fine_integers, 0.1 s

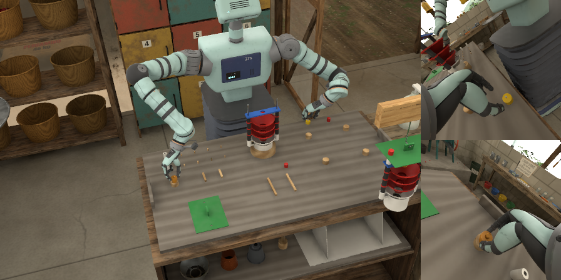R 490 -413 60, 25 7 -97, 26 -97 0, 12, tips 13 22 104, 13 55 105, 5 38 55. L 302 256 62, -26 0 -97, 1 100 -1, 22, tips 13 -15 104, 12 -64 105, 6 -36 62. Base. Camera 1873 -493 1306, -78 14 -62, 24 97 -8
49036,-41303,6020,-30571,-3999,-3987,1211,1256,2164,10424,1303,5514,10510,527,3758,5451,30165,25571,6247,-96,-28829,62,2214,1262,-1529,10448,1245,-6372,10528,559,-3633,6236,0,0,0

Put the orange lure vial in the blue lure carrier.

48998,-41307,6738,-30570,-3998,-3990,0,1335,2833,10271,1383,4922,10425,526,3760,5440,30166,25567,6248,-97,-28828,74,2213,1281,-1549,10450,1249,-6319,10525,558,-3634,6248,4,4,1
